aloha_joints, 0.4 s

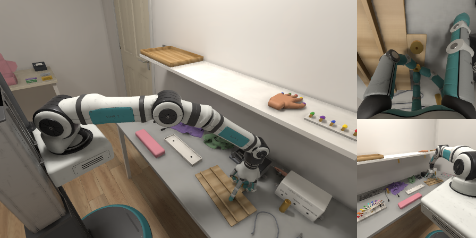R joints 41 77 44 0 58 29, 607 -467 24, 0 0 -100, 35 -94 0, 13, tips 0 -14 133, 103 -33 138, 9 12 133, -9 12 133, -102 -33 138. Torso joints 749. Base. Camera 17 -599 745, 58 59 -57, 73 -68 4
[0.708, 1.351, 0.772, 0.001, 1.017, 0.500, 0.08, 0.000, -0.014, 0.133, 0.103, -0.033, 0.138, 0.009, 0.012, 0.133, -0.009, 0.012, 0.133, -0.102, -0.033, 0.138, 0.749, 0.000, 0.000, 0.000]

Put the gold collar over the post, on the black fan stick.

[0.708, 1.337, 0.778, 0.001, 1.025, 0.500, 0.00, 0.000, -0.011, 0.130, 0.097, -0.031, 0.141, 0.006, 0.010, 0.131, -0.007, 0.010, 0.130, -0.102, -0.033, 0.138, 0.749, 0.000, 0.000, 0.000]
